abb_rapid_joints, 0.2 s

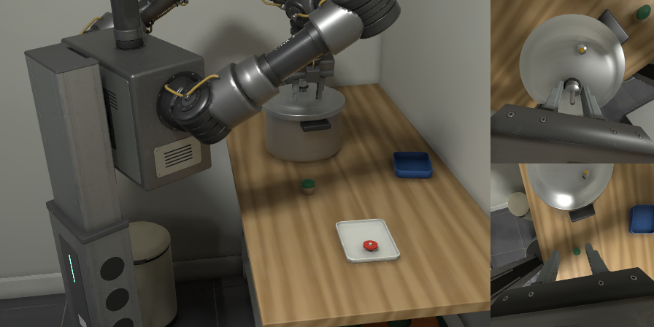R joints 131 34 -110 127 -55 17 -51, 454 -142 1086, 18 29 -94, 86 -51 0, 48. L joints 122 -6 -131 70 -58 45 -101, 600 41 1039, 0 0 -100, -100 -3 0, 34. Torso joints 699. Base. Camera -587 -1302 1702, 52 72 -46, 80 -60 -4
T_ROB_R: MoveAbsJ [130.8,34.4,-110.3,127.1,-55.1,16.9,-51.0], vmax, fine, tool0;
T_ROB_R: g_MoveTo 48.3;
T_ROB_L: MoveAbsJ [122.4,-6.1,-130.9,69.9,-57.8,44.9,-101.0], vmax, fine, tool0;
T_ROB_L: g_MoveTo 34.3;
Set_torso [699.3];
Set_base [0.0,0.0,0.0];

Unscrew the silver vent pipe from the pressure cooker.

T_ROB_R: MoveAbsJ [131.0,34.4,-110.2,127.0,-55.2,17.1,-51.0], vmax, fine, tool0;
T_ROB_L: MoveAbsJ [122.9,-6.2,-131.7,70.1,-56.8,45.4,-130.0], vmax, fine, tool0;
Set_torso [697.8];
